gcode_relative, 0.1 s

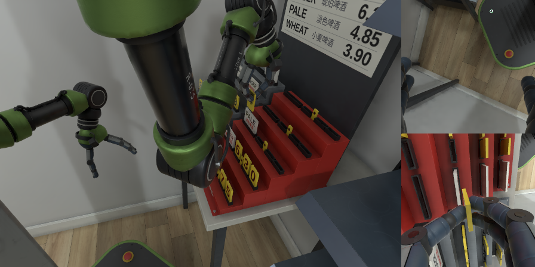R 490 -195 232, -7 7 -100, -75 65 10, 0, tips 0 -9 145, 12 8 146, -12 8 147. L 241 164 -28, 14 -44 -89, -83 43 -35, 126, tips 0 75 145, 12 -74 147, -12 -74 147. Base. Camera -69 -391 549, 65 43 -62, 55 -83 1

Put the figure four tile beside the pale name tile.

T1 G91 G1 X-8.4 Y-14.4 Z-7.8 A0.0 B0.2 C0.0 S0.0
